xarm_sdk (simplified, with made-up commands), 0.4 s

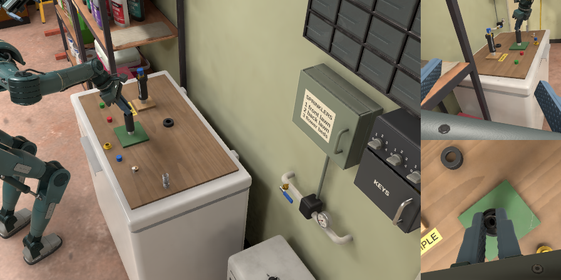R 337 -534 140, 32 -37 -87, -75 -66 0, 13. L 437 230 277, 7 -99 -7, -91 -4 -41, 110. Base. Camera -462 -1615 1142, 57 48 -66, 65 -76 1
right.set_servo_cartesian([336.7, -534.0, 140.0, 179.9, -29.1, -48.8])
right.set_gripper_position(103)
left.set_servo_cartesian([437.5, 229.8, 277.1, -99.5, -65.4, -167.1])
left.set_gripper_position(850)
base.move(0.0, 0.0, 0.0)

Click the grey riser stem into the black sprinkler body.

right.set_servo_cartesian([336.7, -534.1, 141.0, 179.9, -29.1, -48.7])
right.set_gripper_position(0)
left.set_servo_cartesian([438.0, 229.1, 277.3, -99.7, -65.5, -167.0])
base.move(-0.1, 0.0, 0.0)
